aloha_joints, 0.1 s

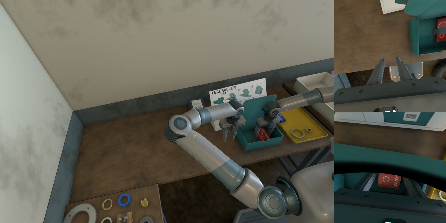R joints 99 26 -111 109 -87 72 -99, 553 -92 16, 0 -1 -100, 0 -100 1, 85. L joints 119 43 -111 125 107 -78 76, 484 195 162, 0 0 -100, 0 -100 0, 39. Torso joints 595. Base. Camera -129 569 1101, 71 -4 -71, -17 -98 -11
[2.083, 0.748, -1.945, 2.173, 1.871, -1.354, 1.321, 0.30, 1.730, 0.457, -1.935, 1.896, -1.526, 1.254, -1.731, 0.66, 0.595, 0.000, 0.000, 0.000]

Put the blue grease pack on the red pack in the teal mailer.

[2.083, 0.749, -1.945, 2.174, 1.870, -1.354, 1.321, 0.30, 1.767, 0.465, -1.909, 1.903, -1.483, 1.285, -1.742, 0.66, 0.595, 0.000, 0.000, 0.000]
